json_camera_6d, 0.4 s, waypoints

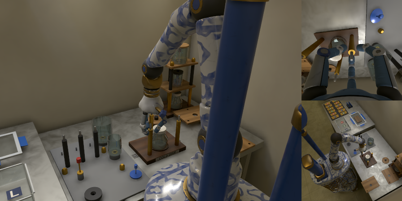R -1 111 995, -3 89 45, -100 -6 4, 29, tips 0 -22 147, 20 11 146, -20 11 147. Base. Camera 676, 3 -90 -43
{"arm": {"position": [-0.001, 0.111, 0.995], "rotation": [-0.065, 0.446, -0.893, -0.997, -0.058, 0.044], "gripper": 0.029, "thumb": [0.000, -0.022, 0.147], "index": [0.020, 0.011, 0.146], "middle": [-0.020, 0.011, 0.147]}, "base": [0.000, 0.000, 0.000]}

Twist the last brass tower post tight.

{"arm": {"position": [-0.001, 0.110, 0.995], "rotation": [0.734, 0.320, -0.599, -0.678, 0.304, -0.669], "gripper": 0.018, "thumb": [0.000, -0.016, 0.147], "index": [0.013, 0.007, 0.146], "middle": [-0.013, 0.007, 0.147]}, "base": [0.000, 0.000, 0.000]}
